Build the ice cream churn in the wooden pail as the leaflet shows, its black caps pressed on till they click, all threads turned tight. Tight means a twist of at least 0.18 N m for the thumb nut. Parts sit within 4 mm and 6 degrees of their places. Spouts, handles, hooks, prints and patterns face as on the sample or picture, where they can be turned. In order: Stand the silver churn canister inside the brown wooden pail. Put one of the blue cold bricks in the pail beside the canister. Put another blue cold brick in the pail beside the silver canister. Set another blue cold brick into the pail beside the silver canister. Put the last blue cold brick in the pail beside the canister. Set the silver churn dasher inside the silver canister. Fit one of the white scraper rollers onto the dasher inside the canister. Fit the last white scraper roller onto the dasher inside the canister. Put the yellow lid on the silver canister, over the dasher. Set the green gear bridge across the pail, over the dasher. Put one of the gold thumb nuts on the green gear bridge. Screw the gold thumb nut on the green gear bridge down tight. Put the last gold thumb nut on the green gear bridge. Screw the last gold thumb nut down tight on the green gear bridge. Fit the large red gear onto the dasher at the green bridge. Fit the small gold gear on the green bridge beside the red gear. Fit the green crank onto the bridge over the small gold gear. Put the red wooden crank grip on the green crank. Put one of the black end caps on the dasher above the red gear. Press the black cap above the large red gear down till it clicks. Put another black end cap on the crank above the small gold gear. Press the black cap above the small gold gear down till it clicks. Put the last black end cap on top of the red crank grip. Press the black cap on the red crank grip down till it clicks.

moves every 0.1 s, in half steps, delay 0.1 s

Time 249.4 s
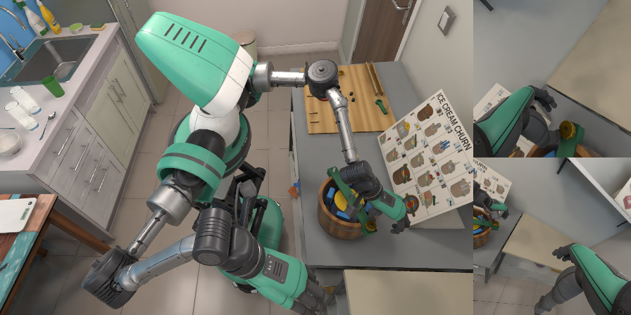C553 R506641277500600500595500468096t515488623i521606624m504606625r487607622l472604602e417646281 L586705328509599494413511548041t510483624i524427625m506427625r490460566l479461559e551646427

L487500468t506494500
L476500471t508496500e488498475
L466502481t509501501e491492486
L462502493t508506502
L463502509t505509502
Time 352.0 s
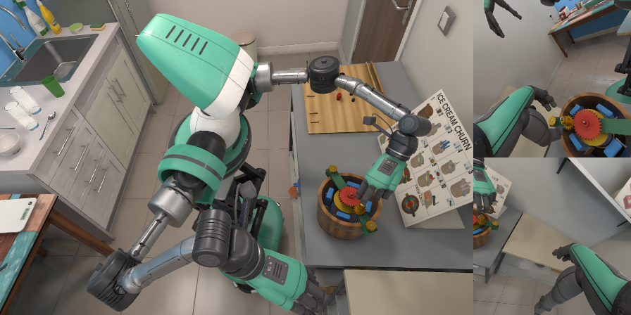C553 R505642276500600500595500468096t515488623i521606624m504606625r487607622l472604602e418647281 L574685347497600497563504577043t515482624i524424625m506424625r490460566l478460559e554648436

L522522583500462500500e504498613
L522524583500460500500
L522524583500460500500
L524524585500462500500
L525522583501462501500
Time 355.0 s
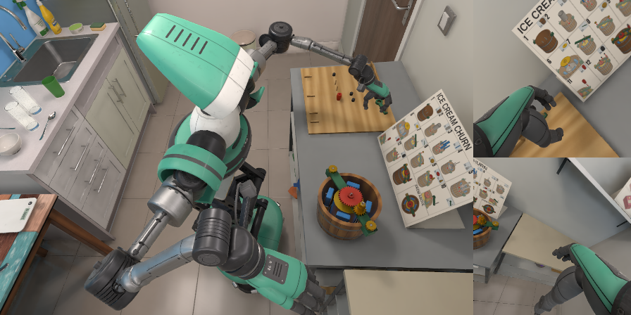C553 R505642277500600500595500468096t515488623i521606624m504606625r487607622l472604602e417647281 L622722467501600498402501522045t515483624i524423626m506423625r490460566l478460559e524657512

L548524572501460499500
L546524573501460499500
L548522572500462500500
L546522570501462501500e536498468
L543522565503464500500
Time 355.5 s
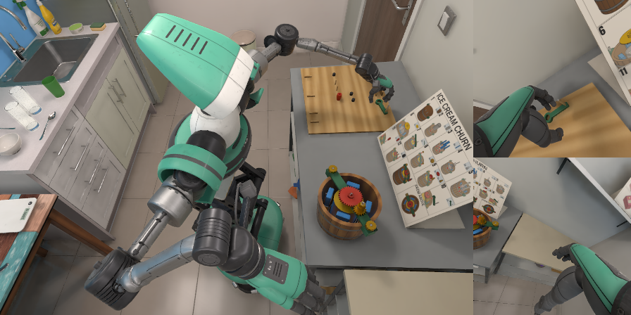C553 R505641277500600500595500468096t515488623i521606624m504606625r487607622l472604602e417647281 L633728486501600499401501488045t515483624i524423626m506423625r490460566l478460559e530658508

L536516555501470499500
L526514542501478499500
L517508525500486500500
L507504513
L503500503501498499500
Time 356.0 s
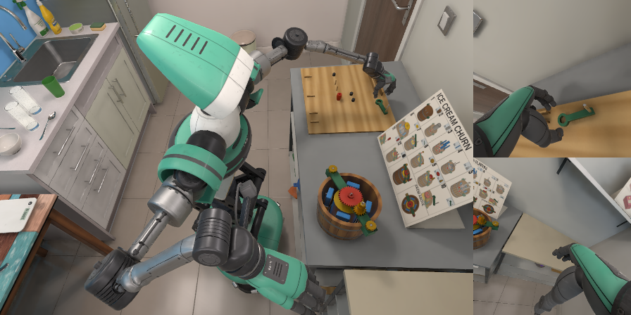C553 R506641277500600500595500468096t515488623i521606624m504606625r487607622l472604602e417647281 L641732499501600499406501466045t515483624i524423626m506423625r490460566l478460559e537659501

hold
L500500500
hold
hold
L500508500
L500518500
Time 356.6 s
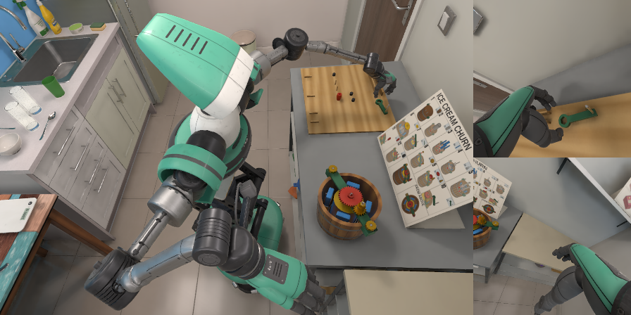C553 R505641277500600500595500468096t515488623i521606624m504606625r487607622l472604602e417647281 L642732499502600500406502465045t515483624i524423626m506423625r490460566l478460559e537659501

L500526500
L500524500
L500514500
hold
hold
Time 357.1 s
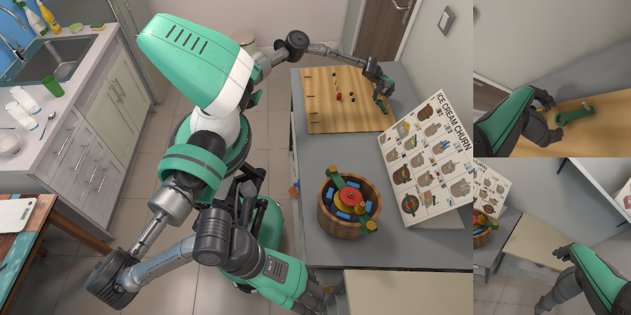C553 R505641277500600500595500468096t515488623i521606624m504606625r487607622l472604602e417647281 L642737499502600500406501465045t515483624i524423626m506423625r490460566l478460559e538661500

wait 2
L500506500
L500512500499500501500
L500520500
L499522501
L499524501
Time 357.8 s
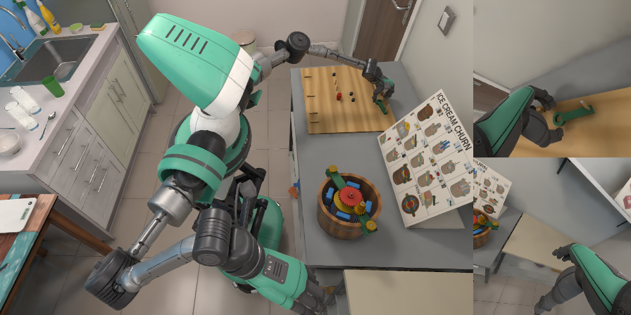C553 R505641277500600500595500468096t515488623i521606624m504606625r487607622l472604602e417647281 L642740499501600499406501465045t515483624i524423626m506423625r490460566l478460559e539662499

L500518500
L500512500
hold
hold
Lt500496500i500503500m500503500
L500500500t500494500i500506500m500505500
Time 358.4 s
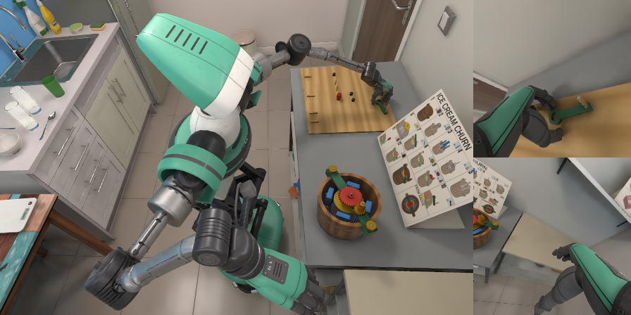C553 R505641277500600500595500468096t515488623i521606624m504606625r487607622l472604602e417647281 L642743499501600499406501465045t515483624i524423626m506423625r490460566l478460559e540663498

Lm500505500
Lt500496500i500506500m500505500
Lt500497500i500506500m500505500
Lt500497500i500506500m500505500
Lt500497500i500507500m500505500
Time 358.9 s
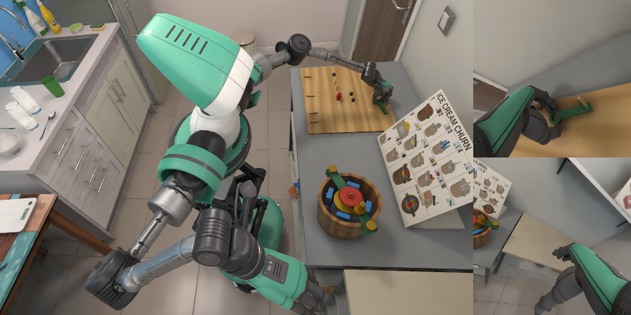C553 R505642277500600500595500468096t515488623i521606624m504606625r487607622l472604602e417647281 L642743499501600499406501465030t515476624i524431626m506431625r490460566l478460559e540663498

Lt500496500i500507499m500505500
Lt500501500i500503499m500505500
Lm500503500
Lt501492499i499505499m500503499r500500499
Lt501483496i499508498m500505497r500500497l500500498
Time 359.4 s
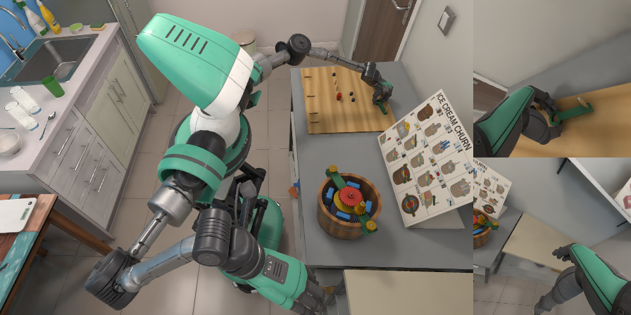C553 R505642277500600500595500468096t515488623i521606624m504606625r487607622l472604602e417647281 L642743499501600499406501465026t515477624i524435625m506436626r490460566l478460559e540663498

Lt501483496l501500497
Lt501484496i499508498m500506497r500500497
Lr500500497l501499498
Li498509498m500507498r500500497l500500498
Lt501484496r500500497l500500498
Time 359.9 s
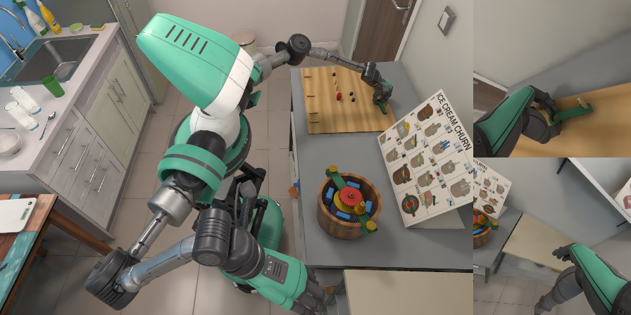C553 R505641277500600500595500468096t515488623i521606624m504606625r487607622l472604602e417647281 L641743499501600499406501465023t515474624i524437626m506436625r490460562l479460556e540663498

Lr500500497l500500498
Lt502483495m500508497l500499498
Lr500499497l500499498
L500492500t502482495l500499498
L500478500i499509497l500499498
L499454493t502481495i499510497r499499499
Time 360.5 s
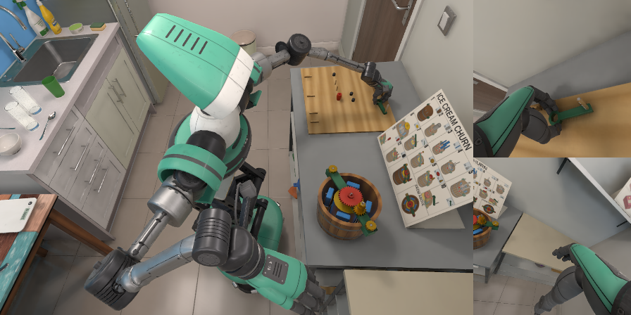C553 R505642277500600500595500468096t515488623i521606624m504606625r487607622l472604602e417647281 L641743499501600500406501465022t515474624i524437626m507436625r490459557l478459552e540663498

L491430483500498500500m499509496e485470521
L481414462e476462527
L471416438500498500500t502479494i497510497r500498499e473466527
L462428418500496500500e480474520
L456446404
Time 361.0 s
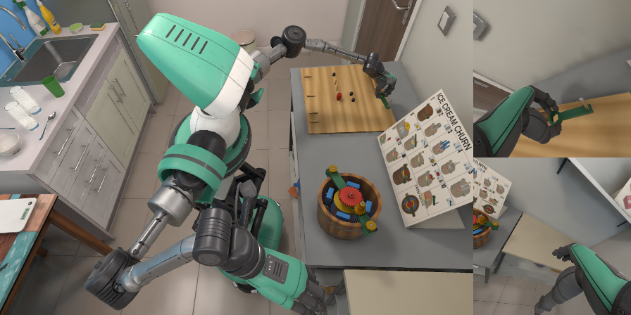C553 R505641277500600500595500468096t515488623i521606624m504606625r487607622l472604602e417647281 L638727492501600499407501464022t515474624i525437626m506437625r490458556l478458551e535657503

L454460396500496500500
L451470390499496501500
L451472390499496501500
L451472390500496503500e521486479
L451474390501496501500e524480473
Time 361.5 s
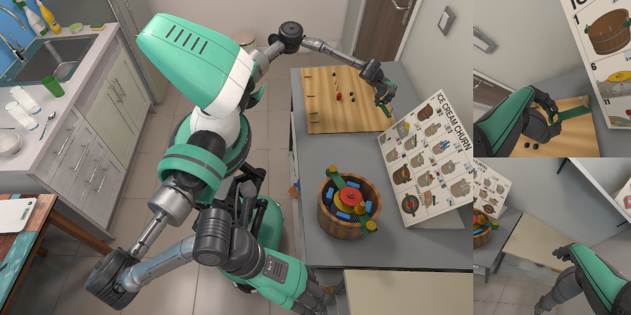C553 R505642277500600500595500468096t515488623i521606624m504606625r487607622l472604602e417647281 L627717466501600499408501461022t515474624i524437626m506437625r490457556l478458551e534654504

L451474390500496500500e529478464
Re500500500 L451472390499496501500
L449474392499496501500
L449478392500496503500e535482450
L451472390499496501500e535474442
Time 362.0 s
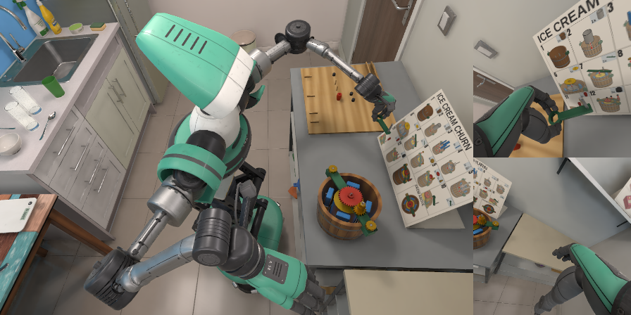C553 R505642277500600500595500468096t515488623i521606624m504606625r487607622l472604602e418647281 L615710439501600499410500457022t515474624i524437626m506437625r490457556l478458551e541649496

L451472390499496501500e536474432
L449472392500496500500e535480427
L451474393501496501500e533482420
L451474393499496501500e529482416
L452472392499496501500e523482411
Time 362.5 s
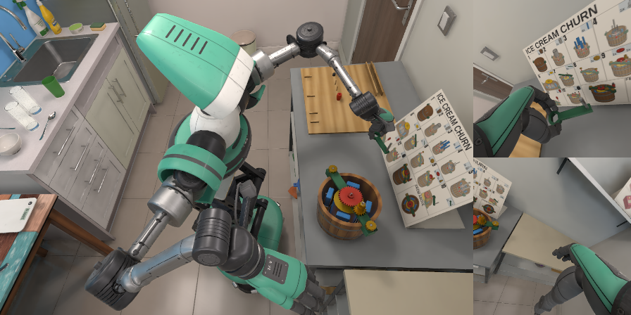C553 R505641277500600500595500468096t515488623i521606624m504606625r487607622l472604602e418647281 L603704412501600499411500454022t515474624i524437626m506437625r490457556l478458551e550644479

L451472390500496500500e519482406
L449472392500496500500e513486401
L449474392500496500500e506488400
L451472393499496501500e499488398
L451474393499496501500e492490394
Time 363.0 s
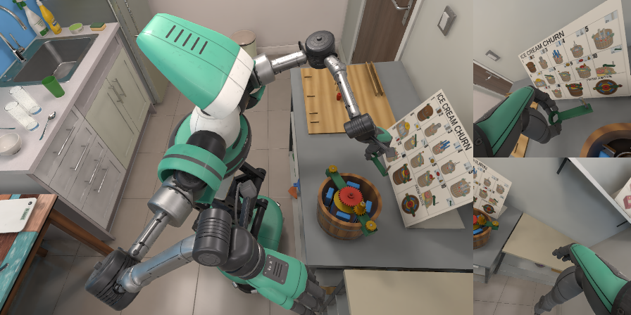C553 R505642277500600500595500468096t515488623i521606624m504606625r487607622l472604602e418647281 L591697384500600499413500450022t515474624i524437626m506437625r490457556l478458551e554640455

L452472392499496501500e485492393
L451474393500496500500e476496390
L451476396500496500500e469498394
L454484402499496499500e462500399
L461492417
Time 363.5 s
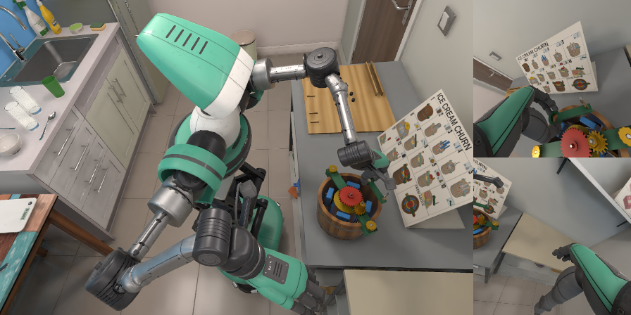C553 R505642277500600500595500468096t515488623i521606624m504606625r487607622l472604602e418647281 L579690357499600500415499447022t515474624i524437626m506437625r490457556l478458551e550638428

L471504438499498499500
L483510463
L493512485
L500508497
hold
